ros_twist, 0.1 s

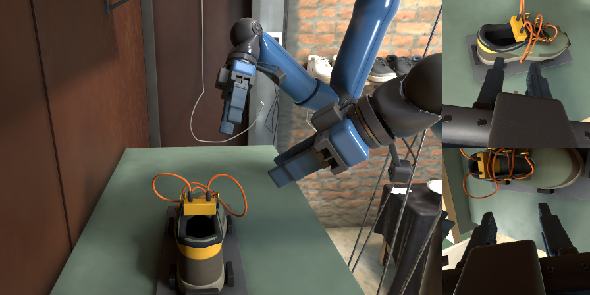R 499 -17 224, 26 60 -75, 11 -80 -60, 56. L 462 226 222, 68 -42 -60, -46 -88 10, 32. Base. Camera 622 698 431, -13 -93 -34, -99 14 0

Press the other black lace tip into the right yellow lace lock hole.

right_twist: {linear: {x: 0.000, y: 0.000, z: 0.000}, angular: {x: 0.00, y: 0.00, z: 0.00}}
right_gripper: {position: 0.094}
left_twist: {linear: {x: -0.015, y: 0.014, z: 0.034}, angular: {x: 0.08, y: 0.17, z: 0.01}}
left_gripper: {position: 0.072}
cmd_vel: {linear: {x: 0.000, y: 0.000}, angular: {z: 0.00}}
